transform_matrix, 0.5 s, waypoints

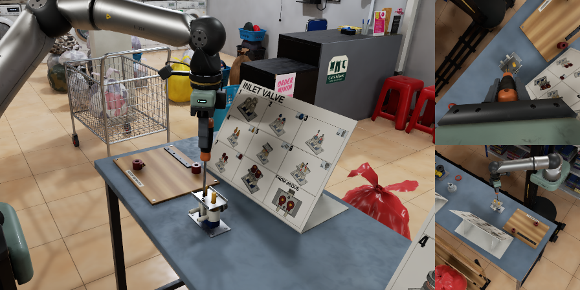R -165 -492 230, 1 0 -100, 78 -63 0, 32. Base. Camera -825 -73 582, 74 -51 -43, -56 -83 3
matrix: 0.630 0.777 0.006 -0.165 0.777 -0.630 0.003 -0.492 0.006 0.003 -1.000 0.230; gripper: 0.032
base: 0.000 0.000 0.000

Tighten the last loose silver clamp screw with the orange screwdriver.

matrix: -0.468 0.884 0.004 -0.165 0.884 0.468 0.005 -0.491 0.003 0.006 -1.000 0.229; gripper: 0.026
